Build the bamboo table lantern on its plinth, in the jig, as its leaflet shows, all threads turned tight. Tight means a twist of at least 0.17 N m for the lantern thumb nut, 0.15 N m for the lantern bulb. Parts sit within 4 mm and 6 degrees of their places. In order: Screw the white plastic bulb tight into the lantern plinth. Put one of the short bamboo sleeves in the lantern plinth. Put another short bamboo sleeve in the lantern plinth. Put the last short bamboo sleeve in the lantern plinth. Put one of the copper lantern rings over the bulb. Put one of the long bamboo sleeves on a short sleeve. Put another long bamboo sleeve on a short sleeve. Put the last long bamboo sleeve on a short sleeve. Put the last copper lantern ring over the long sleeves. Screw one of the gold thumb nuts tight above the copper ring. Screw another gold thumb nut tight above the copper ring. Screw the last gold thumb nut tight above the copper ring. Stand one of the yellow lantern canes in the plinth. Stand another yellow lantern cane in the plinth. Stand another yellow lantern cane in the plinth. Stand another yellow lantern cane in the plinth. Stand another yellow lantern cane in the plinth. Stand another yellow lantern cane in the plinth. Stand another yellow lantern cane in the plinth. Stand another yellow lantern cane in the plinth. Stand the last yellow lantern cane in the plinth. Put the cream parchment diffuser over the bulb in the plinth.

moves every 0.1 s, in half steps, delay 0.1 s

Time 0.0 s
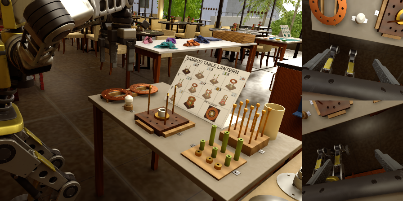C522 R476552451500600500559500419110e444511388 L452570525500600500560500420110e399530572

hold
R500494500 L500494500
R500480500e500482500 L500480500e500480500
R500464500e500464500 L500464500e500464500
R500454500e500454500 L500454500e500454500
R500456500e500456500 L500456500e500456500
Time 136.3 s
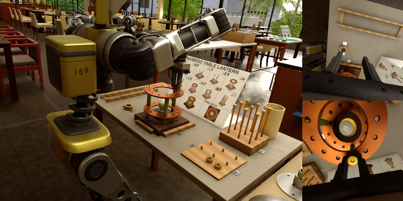C522 R535591517500600500452500588025e552511451 L473576560501600500578499562051e402529569

R500500502500618500500
R500500502500618500500
R500500500500618500500
R500500500500618500500
R500500500500610500508
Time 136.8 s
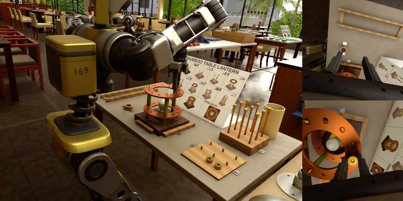C522 R535591517500600500563500577025e546503454 L473576560501600500578499562051e402529570

R500500500500570500500
R500500500500526500500
hold
R500500500500500500500
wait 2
R500500500500466500500
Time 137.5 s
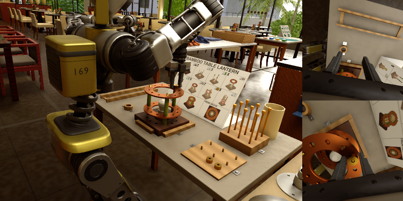C522 R534591517500600500590500544033e544501454 L473576560501600500578499562051e402529570

R500500500500430500500
R500500500500416500500
R500500500500416500500
R500500500500418500500
R500500500500424500484
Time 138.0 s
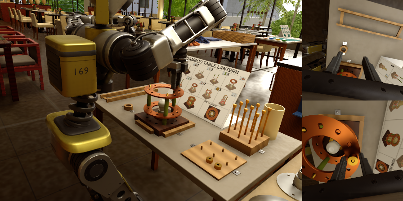C522 R534591517500600500546500589033e549506453 L473576560501600500578499562051e402529569

R500500500500450500500
hold
hold
R500500500500502500493
R500500500500502500504
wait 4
R500500500500534500500
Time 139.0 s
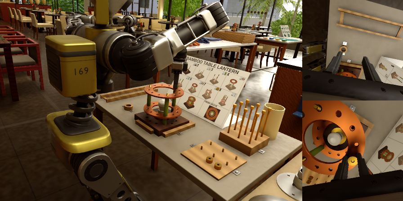C522 R534591517500600500517500598023e550507452 L473576560501600500578499562051e402529570

R500500500500568500500
R500500500500584500500
R500500500500584500490
R500500500500584500490
R500500498500578500500
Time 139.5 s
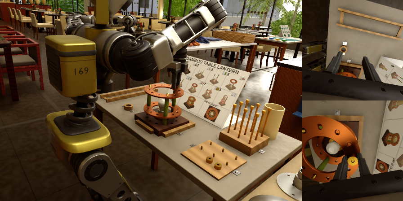C522 R535591517500600500571500570024e546503453 L473576560501600500578499562051e402529570

R500500498500548500500
hold
hold
hold
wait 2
R500500498500502500510
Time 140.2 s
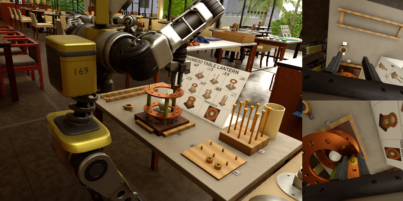C522 R535591517500600500588500547024e545502454 L473576560501600500578499562051e402529570

hold
R500500500
hold
R500488500
R500466498
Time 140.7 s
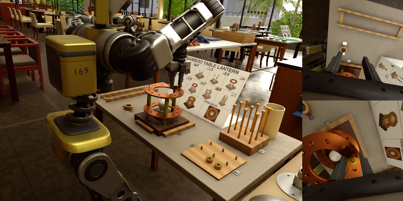C522 R535590517500600500589500546034e545501453 L473576560501600500578499562051e402529570

R506456479500490500500
R515466449500474500500
R526482424498450500500
R532498409498422500500
R533512401500406500500e544506408
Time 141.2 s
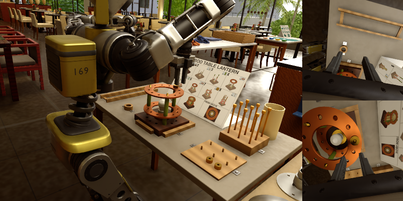C522 R539583505500600500573500568034e549496443 L473576560501600500578499562051e402529569

R531520399500400500500e542514404
R531524401498398500500e538524403
R530528403498398500500e541546398
R530530403498400500503e535558393
R532532403500400500500e526568388
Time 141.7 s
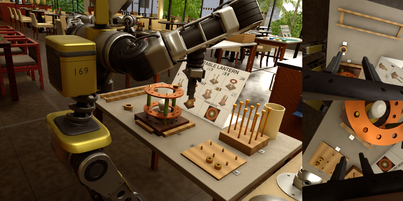C522 R548589475500600500480500598036e562506411 L473576560501600500578499562051e402529570

R530536405500400500500e514572389
R530538407498398500500e501572392
R530542409498398500500e489574394
R530544409500400500500e475566397
R529550411500400500500e466562406
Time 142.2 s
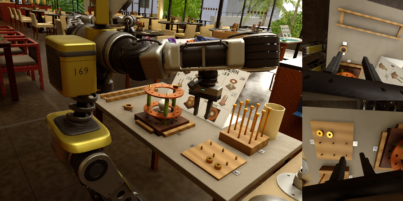C522 R555599453499600500414500550037e563522387 L473576560501600500578499562051e402529569

R529554413500398498500e457556413
R524562420500408498500e457546429
R519572434498426500500e467536448
R515570453498450500500
R508560477500476500500
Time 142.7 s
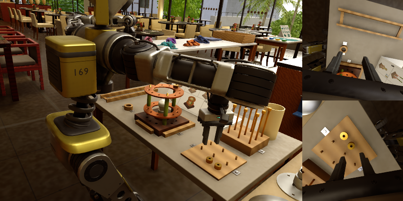C522 R562616432500600500404500474037e553535365 L473576560501600500578499562051e402529569

R503538492
R500518500
hold
hold
R500498500
R500510500
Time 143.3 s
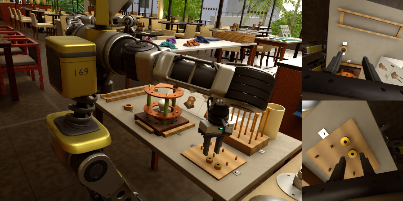C522 R562623430500600500405500468037e553537365 L473576560501600500578499562051e402530570

R500532500
R498544500
R498540500
R500524500
R500510500
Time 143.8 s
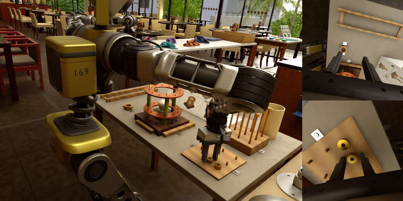C522 R562631430500600500405500468037e556539369 L473576560501600500578499562051e402530570

R500502500
hold
R500500500500498500464
hold
hold
hold
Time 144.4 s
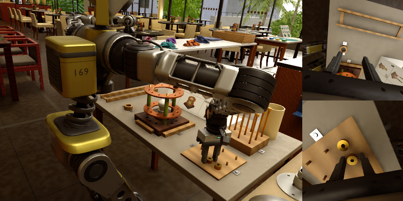C522 R562631430500600500406500467037e556539369 L473576560501600500578499562051e402530570

hold
hold
hold
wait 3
R498472504
R495442510500492500500
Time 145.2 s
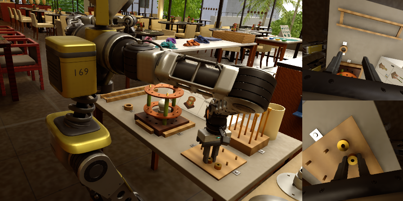C522 R562631430500600500406500467023e556539369 L473576560501600500578499562051e402530570

R483424526500464500500
R469420543500436500500
R462422556498416500500
R457426562498406500500
R455430564500400500500
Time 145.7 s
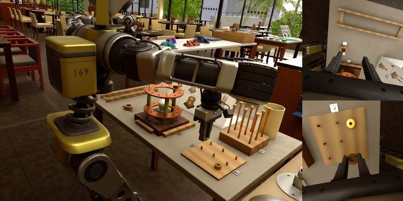C522 R555611440500600500434500425023e556535370 L473576560501600500578499562051e402530570

R455432566500400500500
R455434568500402500500
R454436570500402502500
R452438571500400502500
R450440571500400500500e514454592
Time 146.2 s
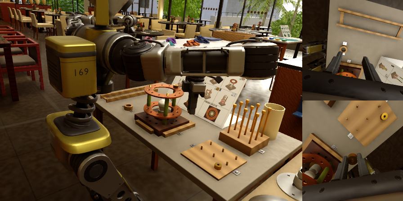C522 R542591460500600500529500404023e566524393 L473576560501600500578499562051e402530570

R450442571500400500500
R450444573500402500500
R450448575500404502500
R450454575500408500500
R455470568502432500500e487482581
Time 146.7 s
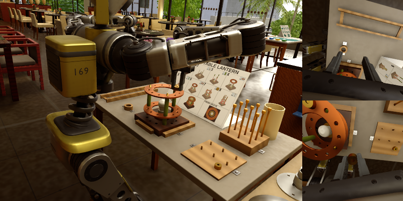C522 R530578478500600500590500456023e566517414 L473576560501600500578499562051e402529570

R464490553502460500500e487488563
R481512530
R493526511500496500500
R500520502
R500508500
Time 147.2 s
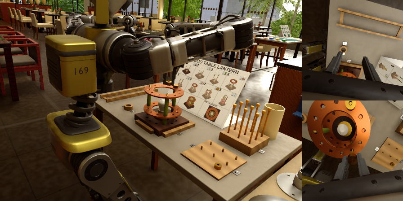C522 R523578488500600500598500481023e564515429 L473576560501600500578499562051e402529570

hold
R500500500
R500504500
R500520500
R500536500
R500538500
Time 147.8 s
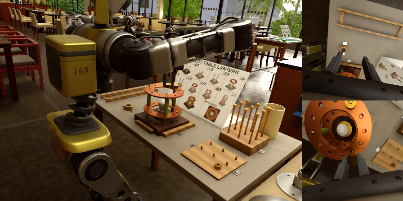C522 R523582488500600500598500480023e564517429 L473576560501600500578499562051e402529569

R498532500
R498528498
R500522498
R500512500
R500504500500500502500
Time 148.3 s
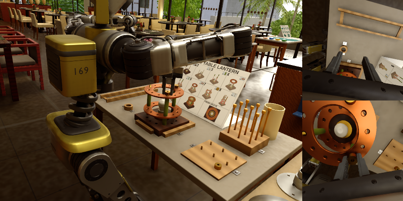C522 R523589488500600500598500481023e565521431 L473576560501600500578499562051e402529570

hold
hold
R500502500500548500500
R500502500500596500500e498490500
R500502500500616500500
R500502500500618500500e496486502
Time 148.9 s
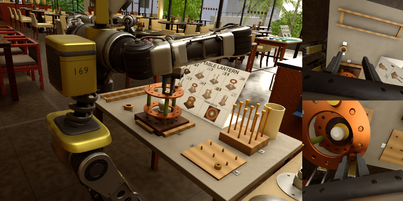C522 R523589488500600500580500440023e565520431 L473576560501600500578499562051e402529569

R500502500502620500500
R500502502500620500500
R500502502500618500500e496486504
R500502502502618500500
R500502502500618500500
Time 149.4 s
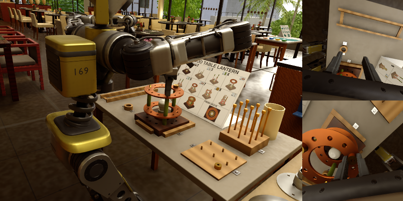C522 R523589488500600500484500401023e564517431 L473576560501600500578499562051e402529569

R500502502500618500500e496486504
R502502502502618500500
R502502502500618500500
R502502502500618500500e492482503
R502502502500618500500
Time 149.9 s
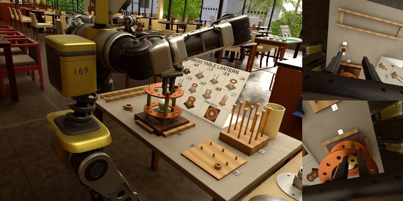C522 R523589488500600500409500459023e563514432 L473576560501600500578499562051e402529569

R502502500500618500500
R502502500500620500500
R502502500500620500500e492480503
R502502500500618500500
R502502500500618500500
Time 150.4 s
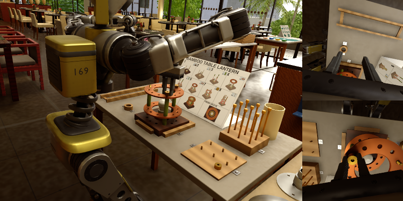C522 R523589488500600500422500562023e561509432 L473576560501600500578499562051e402529570

R502502500500618500500
R502502500500618500500e485476506
R502502498500618500500
R502502498500618500500
R502502498498610500511
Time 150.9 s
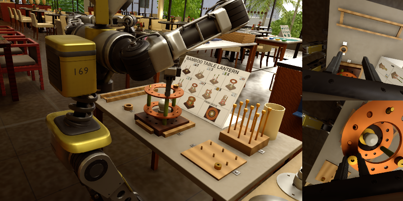C522 R523589488500600500529500596023e557502433 L473576560501600500578499562051e402529570

R502502498498570500500
R500502500500526500500
hold
hold
R500498500
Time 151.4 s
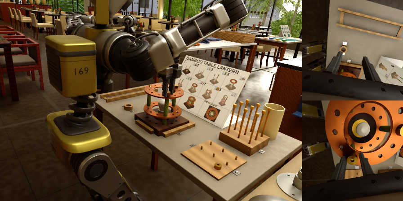C522 R523590488500600500566500575034e556501433 L473576560501600500578499562051e402529569

hold
hold
hold
R500500500500454500500
R500500500500406500500
R500502500500386500500e512520497
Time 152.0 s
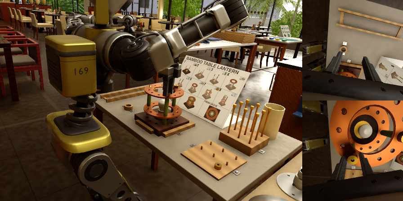C522 R523589488500600500547500588034e557501433 L473576560501600500578499562051e402529570

R500502500500386500500
R500500500500386500500
R500500500500386500500
R500500500500386500500
R500500502500386500500e506514499
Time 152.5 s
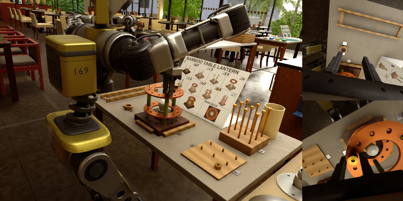C522 R523590488500600500438500578034e561509432 L473576560501600500578499562051e402529569

R500500500500386500500
R500500500500384500500
R500500500500384500500
R500500500500386500500e506514499
R500500500500386500500
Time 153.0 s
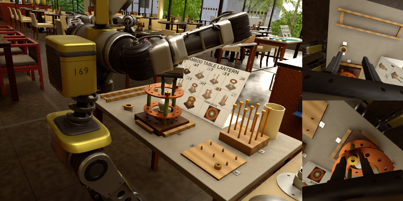C522 R523590488500600499401500484034e562513432 L473576560501600500578499562051e402529569

R500500500500386500500
R500502500500386500500e504510496
R500500500500386500500
R500498500500386500500
R500500500500386500500
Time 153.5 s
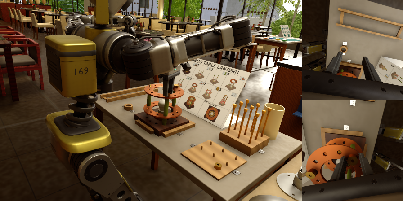C522 R523589488501600500466500406034e564517431 L473576560501600500578499562051e402529569

R500502500500386500500
R500500502500386500500e502508500
R500500500500384500500
R500500500500384500500
R500500500500386500500
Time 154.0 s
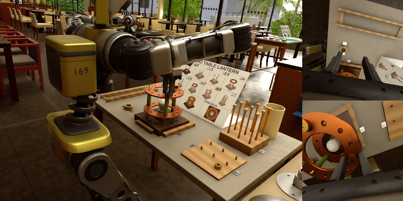C522 R523590488500600501557500418034e565519431 L473576560501600500578499562051e402529570

R500500500500386500500e500506502
R500500500500386500500
R500500500500386500500
R500500500500386500500
R500500500500394498483e500508504
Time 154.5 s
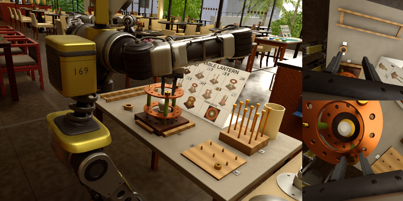C522 R523590488499600500598501519034e565523430 L473576560501600500578499562051e402529570

R500500502500432498500
R500500500500474500500
hold
hold
hold
R500500500500548500500
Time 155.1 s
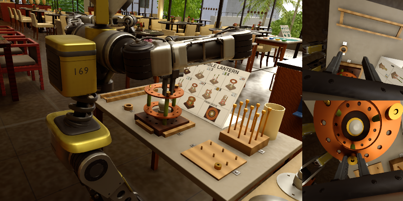C522 R523590488500600500588500548023e566524430 L473576560501600500578499562051e402529569

R500500500500594500500e496488504
R500500500500612500500
R500500500500614500500
R500500500500616500500
R500500500500616502500e496486502
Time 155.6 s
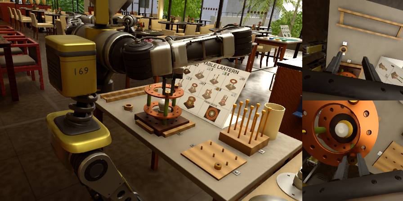C522 R523590488500600500597500475023e565522430 L473576560501600500578499562051e402529569

R500500500500614502500
R500500500500614500500
R500500500500614500500
R500500500500614502500e496486500
R500500500500616502500
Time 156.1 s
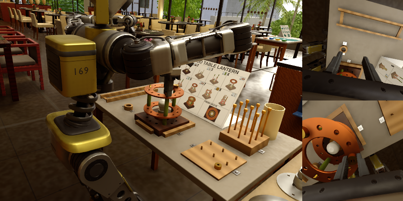C522 R523590488500600500525500403023e564519431 L473576560501600500578499562051e402529570

R500500500500616500500
R500500500500614500500
R500500502500614500500e496484502
R500500500500614500500
R500500500500614500500
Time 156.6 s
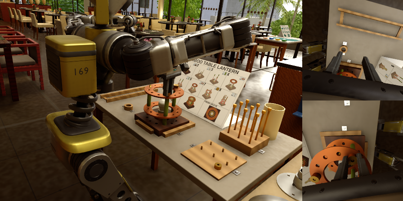C522 R523590488500600500421500439023e563514431 L473576560501600500578499562051e402529569

R500500500500616500500
R500500500500616500500e494482503
R500500500500614500500
R500500500500614500500
R500500500500614500500e490480503
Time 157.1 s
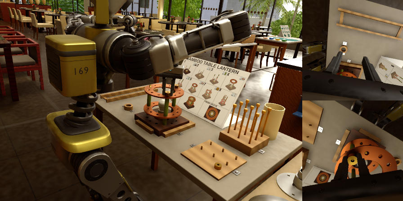C522 R523590488500600500408500539023e562511432 L473576560501600500578499562051e402529570

R500500500500614500500
R500500500500616500500
R500500500500616500500
R500500500500614500500e487476505
R500500500500614500500
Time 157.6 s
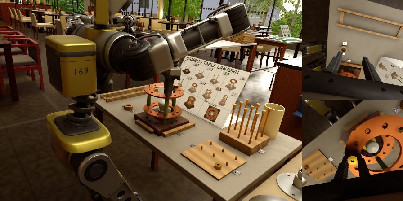C522 R523590488500600500489500599023e559505433 L473576560501600500578499562051e402529569

R500500500500614500500
R500500500500606500510
R500500500500568500500
R500500500500526500500
hold
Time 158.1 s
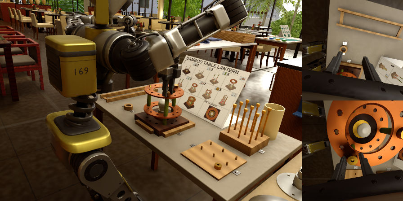C522 R523590488500600500565500576033e556501433 L473576560501600500578499562051e402529570

hold
hold
R500500500500452500500
R500500500500406500500
R500502500500388500500e512520497
R500500500500386500500
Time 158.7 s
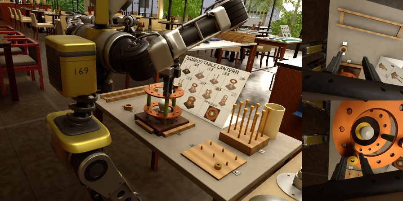C522 R523590488500600500528500596033e558504433 L473576560501600500578499562051e402529570

R500500500500384500500
R500500500500386500500
R500500500500386500500
R500500500500386500500e506514497
R502500500500386500500
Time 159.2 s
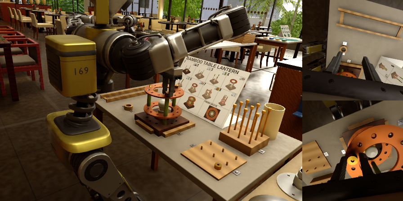C522 R523590488500600500438500578033e561509432 L473576560501600500578499562051e402529569

R500500500500386500500
R500500500500384500500
R500500500500384500500e506512497
R500500500500386500500
R500500502500386500500
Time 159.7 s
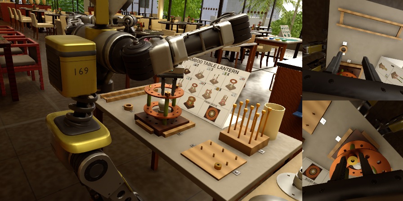C522 R523590488500600500404500474033e563514431 L473576560501600500578499562051e402529570

R500502500500386500500
R500500500500386500500e504510496
R500500500500386500500
R500500500500386500500
R500500500500386500500e504510496
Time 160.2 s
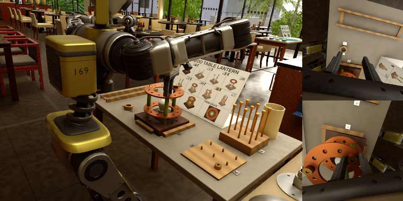C522 R523590488500600500465500406033e564517431 L473576560501600500578499562051e402529570

R498500500500384500500
R498500500500384500500
R500500500500386500500
R502500500500386500500e502508498
R500500500500386500500
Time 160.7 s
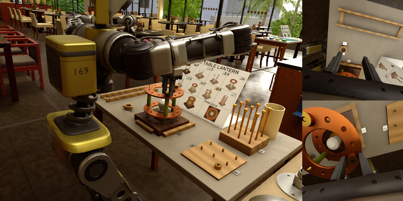C522 R523590488500600501565501424033e565521430 L473576560501600500578499562051e402529570

R500500500500386500500
R500500500500386500500e500506502
R500502500500386498500
R500500500500392498484
R500500500500432500500
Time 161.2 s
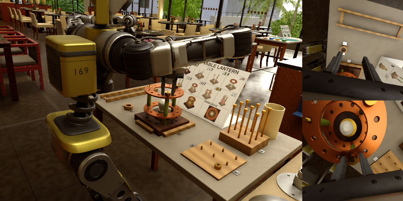C522 R523590488500600500596500529033e565523430 L473576560501600500578499562051e402529569

R500500500500476500500
R500500500500496500500
R500500500500500500493
hold
hold
R500500500500546500500
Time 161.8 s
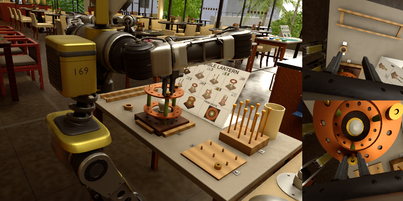C522 R523590488500600500588500548024e565524430 L473576560501600500578499562051e402529570

R500500500500594500500e498486500
R500500500500614500500
R500500500500614500500
R500500500500614502500
R500500500500614502500e496488502
